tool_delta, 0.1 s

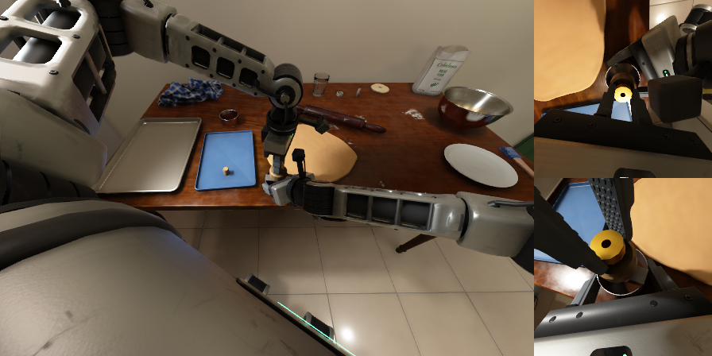R 35 436 328, -33 66 68, 90 0 43, 77. L 33 360 331, 0 100 0, -34 0 -94, 27. Head 30 52. Camera 1223, 0 78 62, 100 0 0

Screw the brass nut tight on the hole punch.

R500500500500500500490 L500500508500500510473 E499500
